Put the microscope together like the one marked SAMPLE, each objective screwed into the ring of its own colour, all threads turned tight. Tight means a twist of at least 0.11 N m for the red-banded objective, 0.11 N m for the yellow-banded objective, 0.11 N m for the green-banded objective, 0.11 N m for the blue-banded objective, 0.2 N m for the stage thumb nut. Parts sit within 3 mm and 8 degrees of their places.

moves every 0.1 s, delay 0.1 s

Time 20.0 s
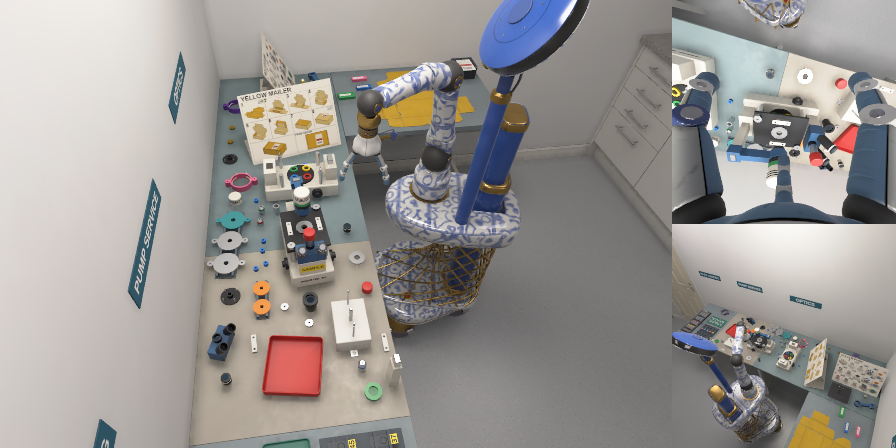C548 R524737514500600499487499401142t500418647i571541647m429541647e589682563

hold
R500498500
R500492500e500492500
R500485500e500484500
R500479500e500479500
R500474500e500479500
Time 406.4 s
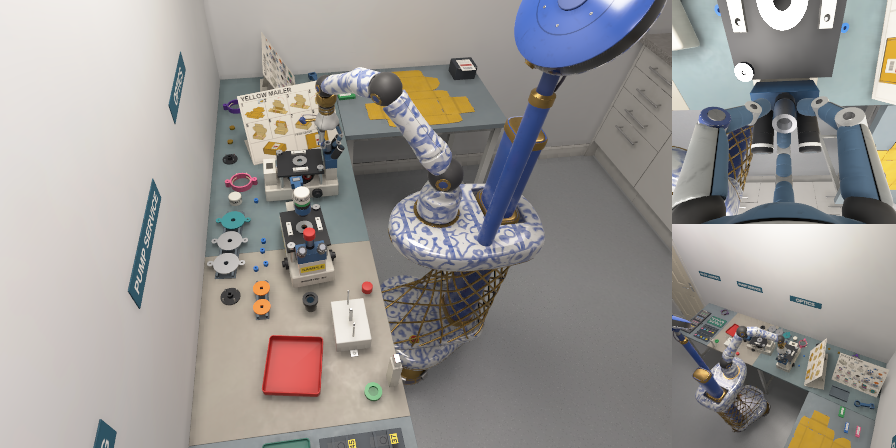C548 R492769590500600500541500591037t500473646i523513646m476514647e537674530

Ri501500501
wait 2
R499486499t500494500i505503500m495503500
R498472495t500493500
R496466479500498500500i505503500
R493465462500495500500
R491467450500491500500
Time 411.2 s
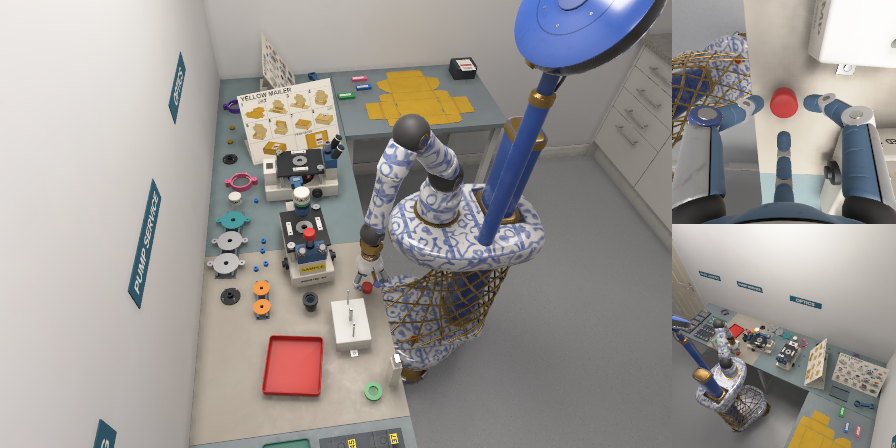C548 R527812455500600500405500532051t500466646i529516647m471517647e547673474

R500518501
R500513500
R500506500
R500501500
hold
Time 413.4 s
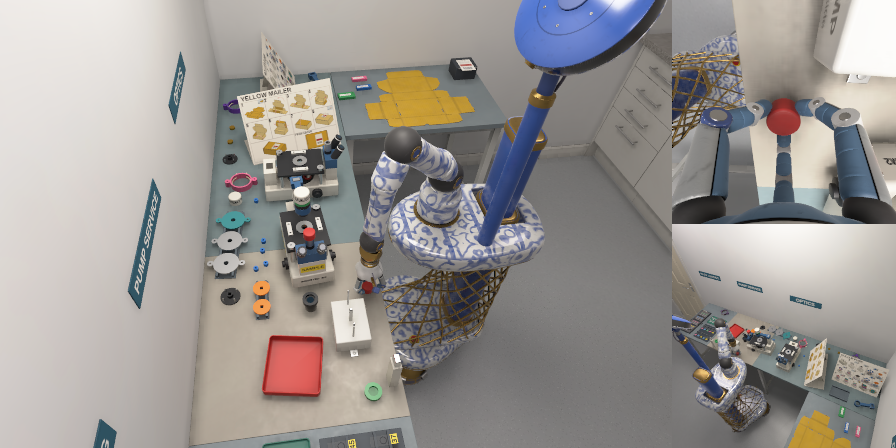C548 R527816455500600500405500532031t500477646i520511646m479512646e545676471

R491462494
R485452490500501500500
R481444489500505500500
R481441491500508500500
R480441495500510500500
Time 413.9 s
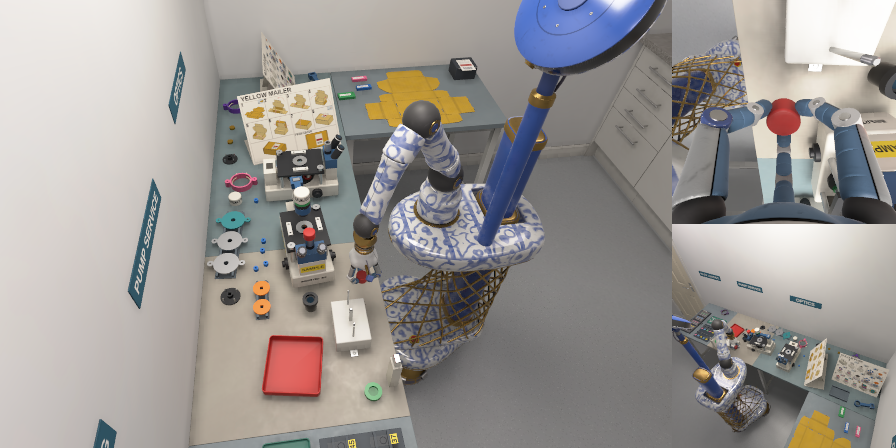C548 R519790451499600499407500538031t500477646i520511646m479512646e558663483

R478441499500512500500
R477442505500513500500
R477442511501514500500
R476446519501515500500
R475449526500516500500
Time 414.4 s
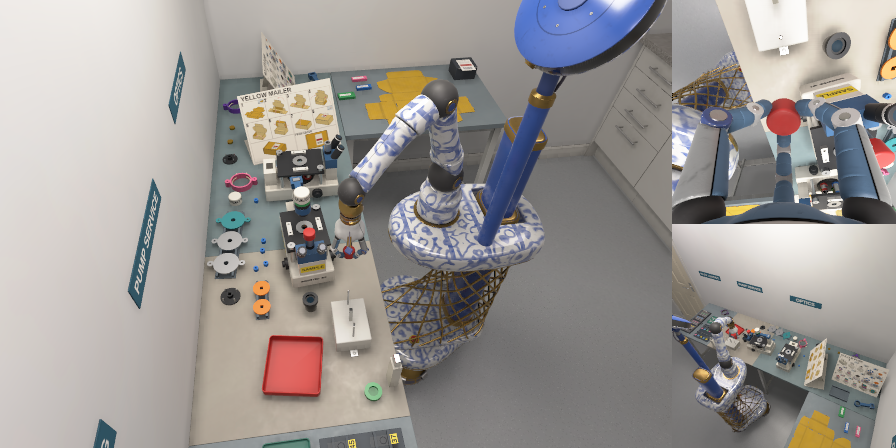C548 R508759455499600499419500559031t500477646i520511646m479512646e568657494

R475454535500516500500
R476462542501515500500
R477469548501515499500
R478475553500515499500
R481482556500514500500
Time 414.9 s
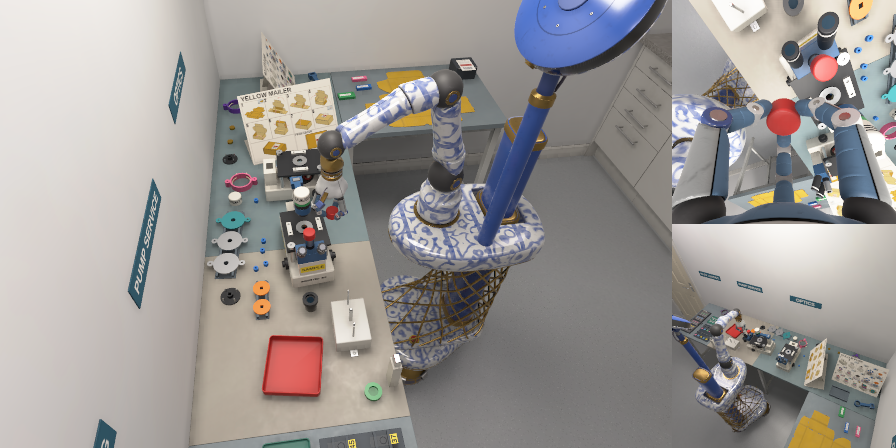C548 R495739479500600499439501580031t500477646i520511646m479512646e571655502

R483487559501514501500
R485492561501514500500
R487496562501514500500i481490490m520488489
R490500561501514500500
R493503561501514500500
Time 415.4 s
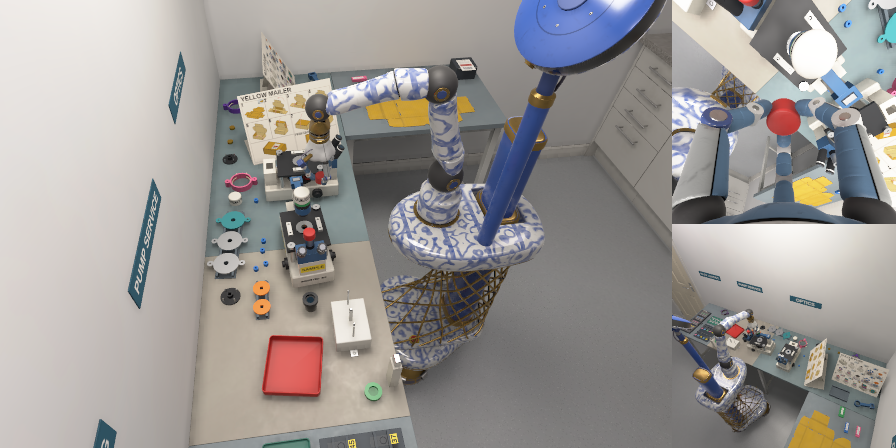C548 R488735508499600499460501592031t500477646i520511646m478512646e568655505

R495506562501515500500
R498509561501515501500
R500510561500514501500
R502511562500514500500
R504512561501515500500
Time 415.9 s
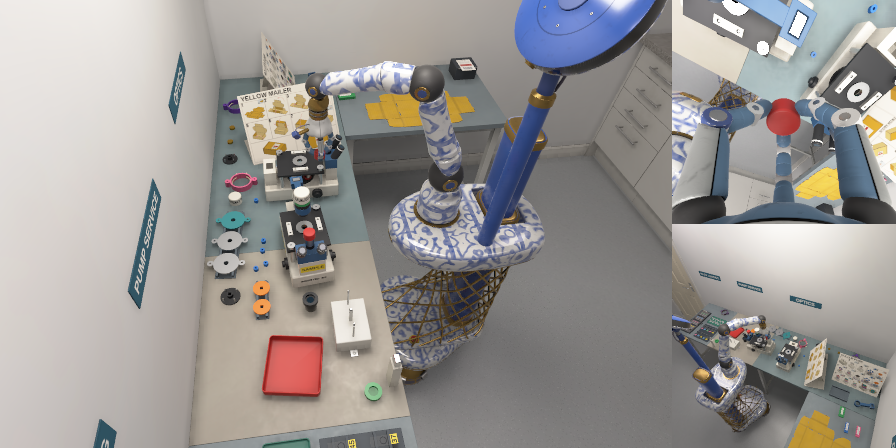C548 R486739542499600499486501599031t500477646i520511646m478512646e561657510

R505514560501515500500
R507515560501514500500
R507517560501512500500
R508519555501509501500
R508520551501507501500
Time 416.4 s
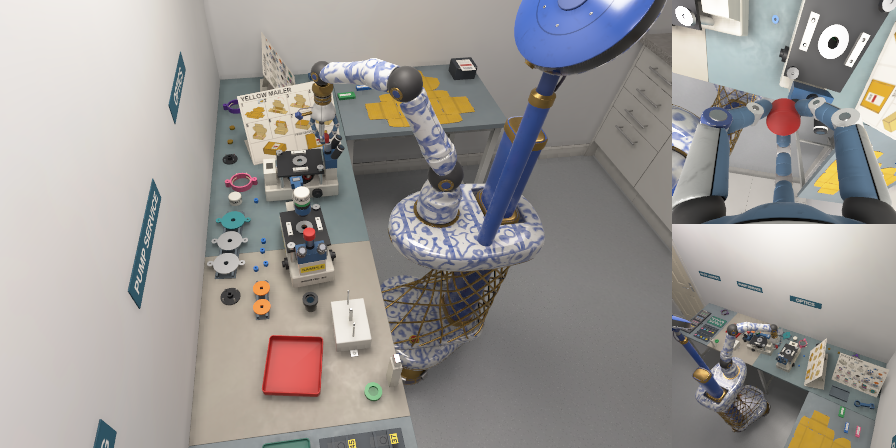C548 R490748575499600499511501599031t500477646i520511646m478512646e549663520

R506517536
R504514522
R502511511
R502509507
hold
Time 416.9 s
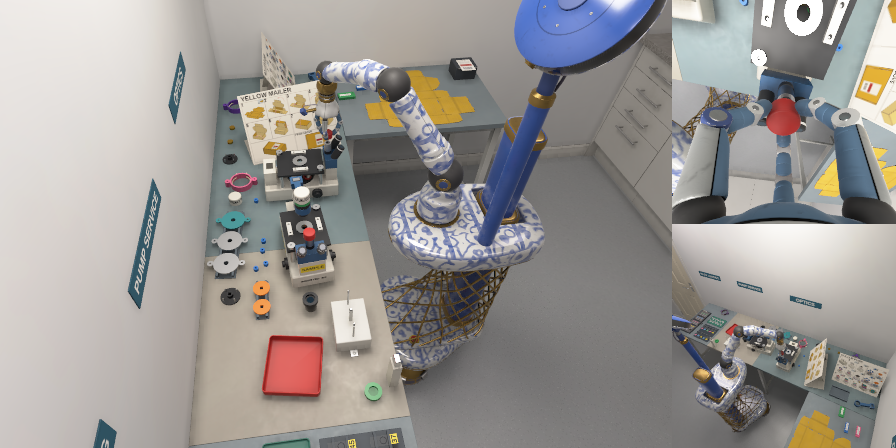C548 R492756590498600500516500599031t500477646i520511646m478512646e542669529

hold
hold
hold
R499506500500500499500
R499513500501500498500
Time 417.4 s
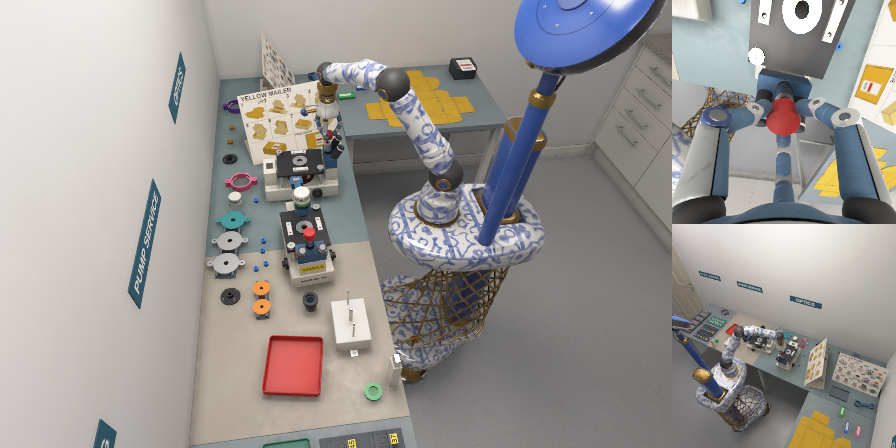C548 R492757590498600500516500599031t500477646i520511646m478512646e542670529

R499514500
R500510500
R500505500
hold
hold
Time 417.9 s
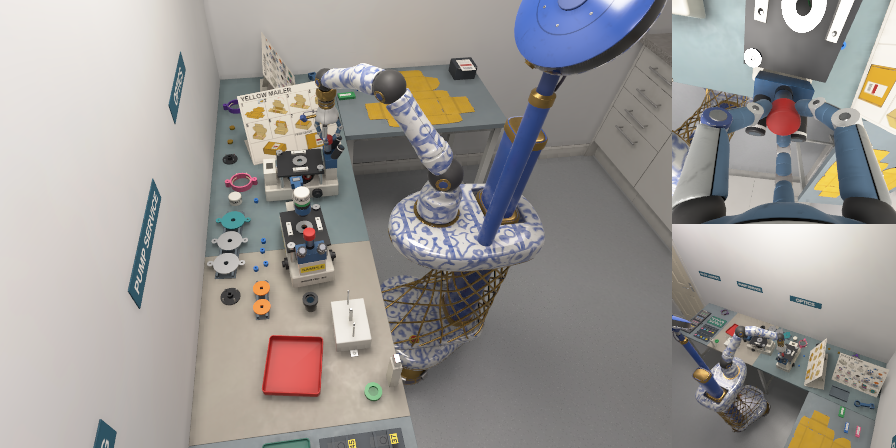C548 R492762590500600501516499599031t500477646i520511646m478512646e539672530

hold
R500503500
R500505500500500499500
R500504500
hold
hold
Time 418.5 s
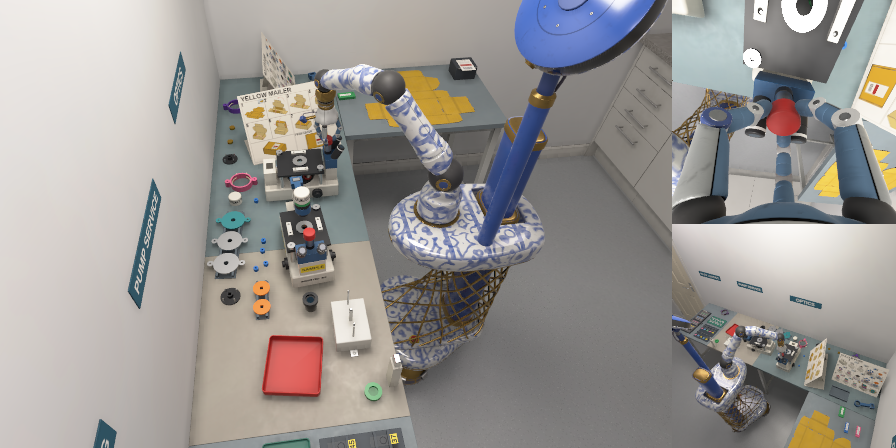C548 R492763590501600501516499599031t500477646i520511646m479512646e539672530

R500502500
R500501500501500499500t500511495i486492493m516491492
Rt500504499i495497498m506497498
Rt500499500i500501500m499500500
Rt500499500i501501500m499500500
R500501500t500498500i501501500m499501500
Rt500498500i502501500m499501500
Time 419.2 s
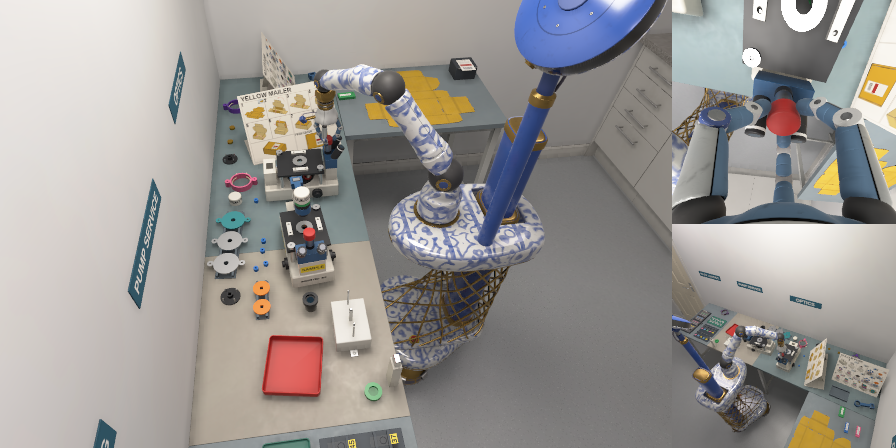C548 R492763590502600502516498599035t500475646i521512647m476513647e538672529

Rt500494500i506503500m496503500
Rt500494500i506504500m495503500
Ri505503500m496502500
hold
hold
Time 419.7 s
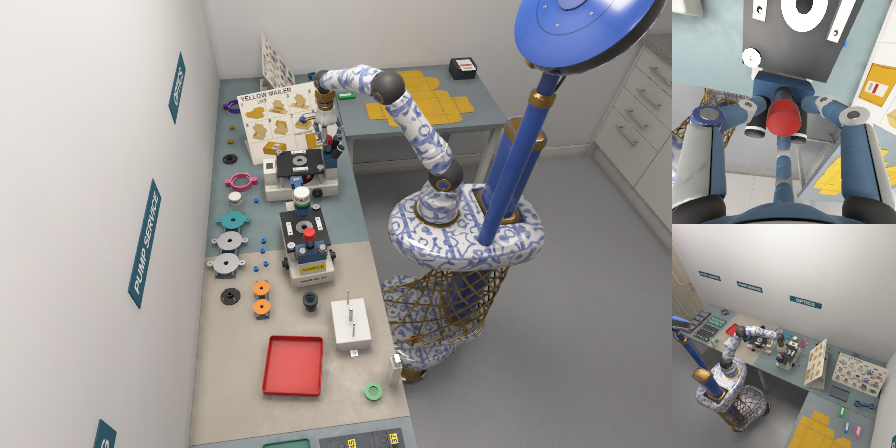C548 R492763590502600502516498599048t500468646i528516647m472516647e538672529

hold
R501486499t500501500i497498499m503499499
R500472497t500506499i491495497m509495497
R499462487t500501500i497498499m503499499
R498459474500498500500t500507498i491495497m509495497
R500466458500493500500t500497501i504503502m496502502
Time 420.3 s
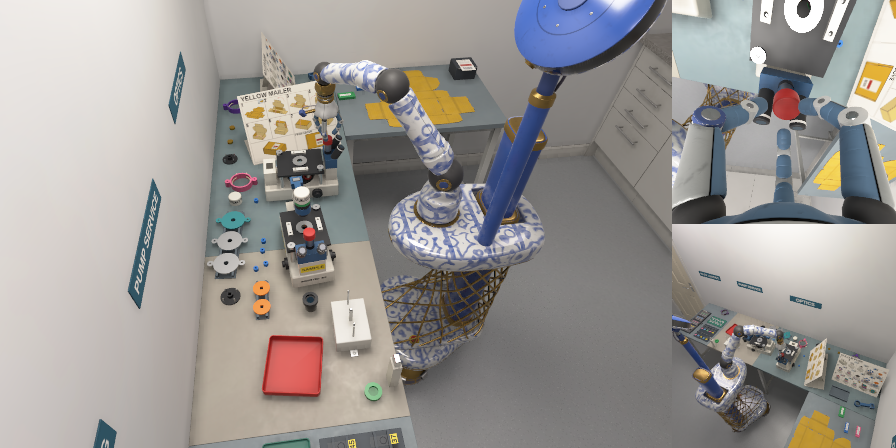C548 R492751586501600502515498599039t500471646i523513645m477513645e544667525

R502477446499488500500i505503502
R503488440499484499500
R503495438499481499500
R504499437499479499500m499501500
R504501437499479499500
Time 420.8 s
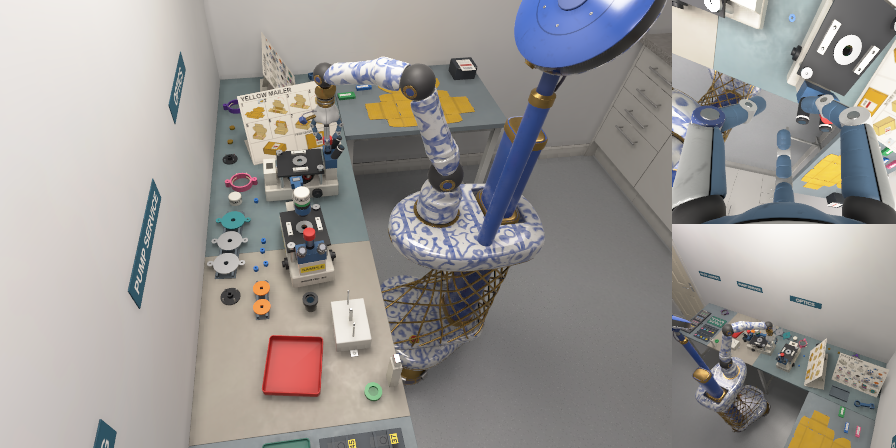C548 R493742559501600502492498600046t500469647i527516647m474515647e558659515

R504503438499478499500
R504504437498477499500
R505505438498477500500
R506506439499477500500
R507507437499476500500
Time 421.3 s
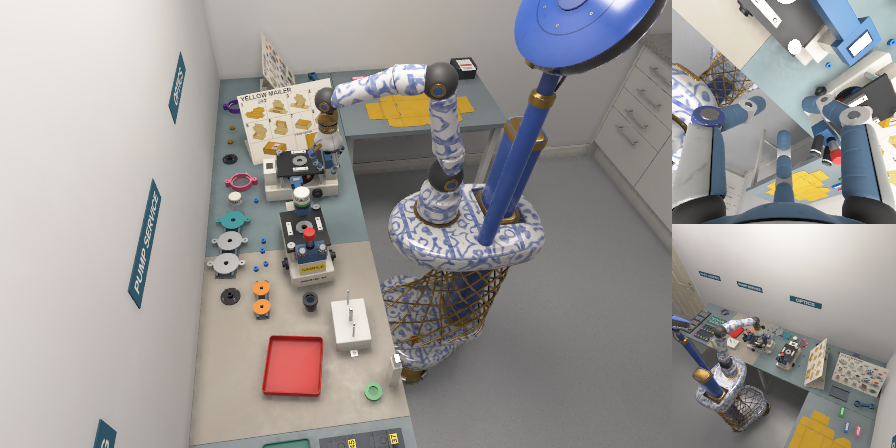C548 R495744522500600502448499586046t500469647i527516647m473515647e572654508

R508507438499477499500
R510507438498477499500
R511508439498477500500
R513508439499476500500
R514508440499477500500
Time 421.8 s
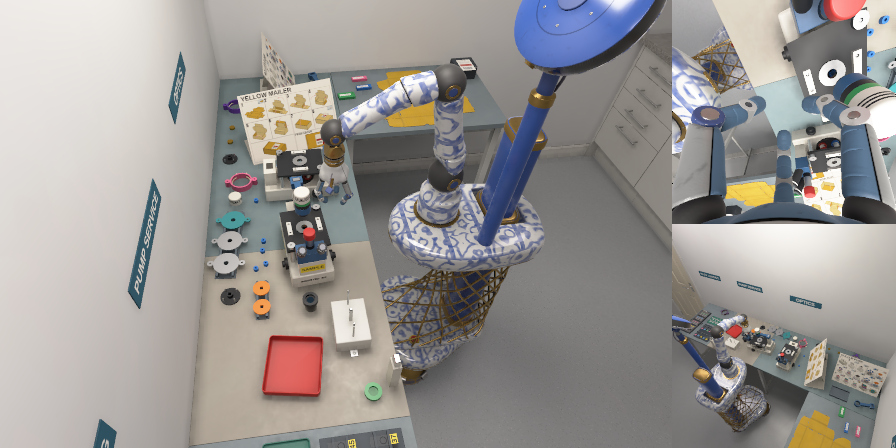C548 R500748491500600501419499559046t500469647i527516647m473515647e574654505

R515509441498477499500
R516509441498476499500
R518509440499476500500
R520509441499476500500
R521510443499477500500
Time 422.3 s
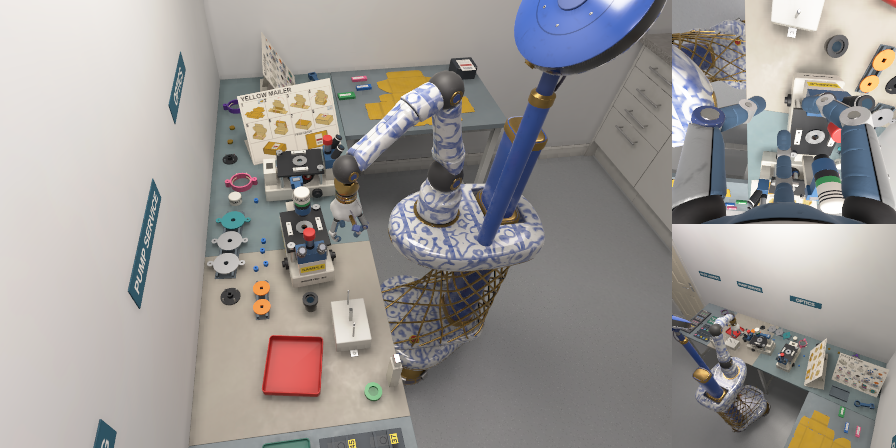C548 R510753456500600501401500514046t500469647i527516647m473515647e570656496

R521510442499477500500
R521510442499477500500
R522511442498476500500
R522511444498478500500
R523512445499479500500
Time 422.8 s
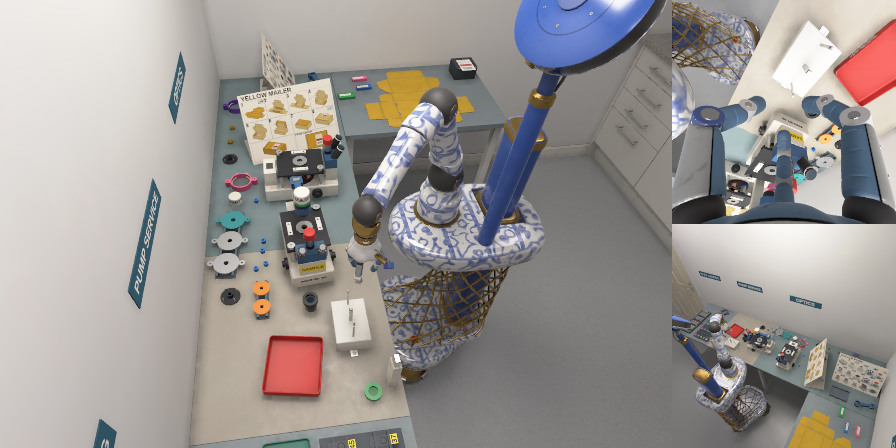C548 R522759424500600500405500470046t500469647i527516647m473516647e564661482

R523513444499479500500
R523514443499480500500
R522514445499483500500
R522516445499486500500
R520517449499492500500
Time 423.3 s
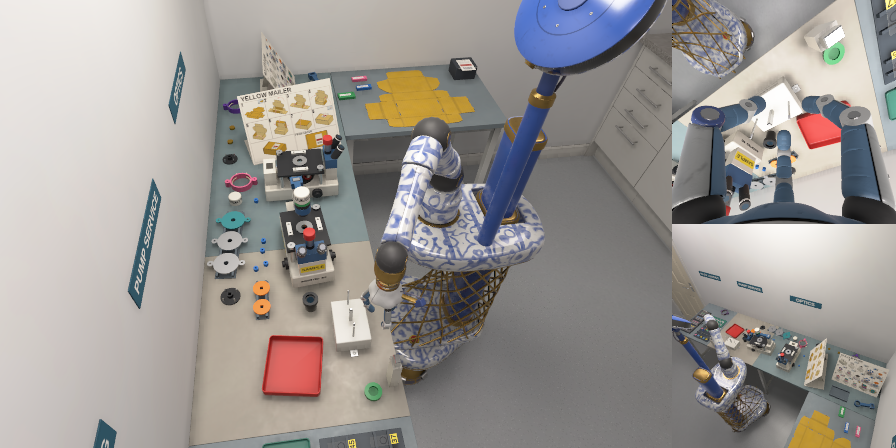C548 R535766394500600500421500438046t500469647i527516647m473516647e559674462

R517516457499497501500
R510512473
R504508486
R502507492
R502506493
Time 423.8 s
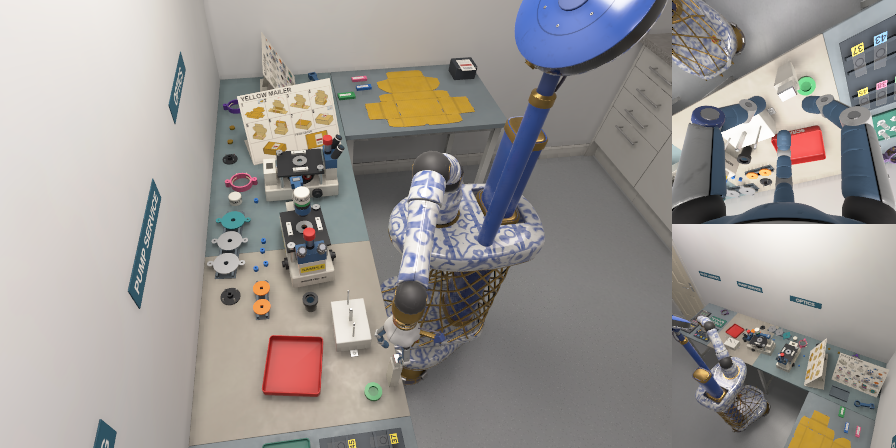C548 R542773377499600500425499434046t500469647i527516647m473516647e560683451

R502504496
R500501499
hold
hold
R501513501
